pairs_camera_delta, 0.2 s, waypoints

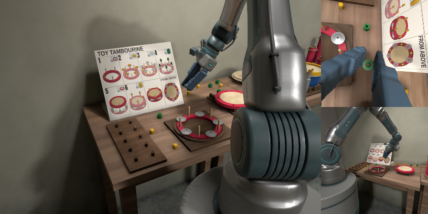R 105 -90 938, -54 76 36, -18 -52 84, 18. Camera 491, -1 -88 -48

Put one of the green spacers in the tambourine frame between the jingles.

position x=-3 y=+27 z=-24 rotation rx=-0.6 ry=-8.2 rz=-4.7 grip=-5
